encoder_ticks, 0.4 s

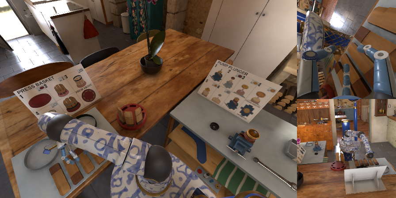R joints -30 74 -18 59 31 107 8, 405 220 870, -84 0 -54, 54 1 -84, 63, tips 0 -39 146, 34 20 147, -34 20 147. Torso joints 565. Base. Camera -5 96 1586, 46 -46 -76, -70 -71 0
1704,2884,1848,2721,2403,3263,2139,63,0,-39,146,34,20,147,-34,20,147,565,0,0,2048

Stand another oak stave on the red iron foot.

1704,2885,1848,2720,2403,3263,2140,64,0,-39,147,34,20,147,-34,21,146,565,0,-87,2048
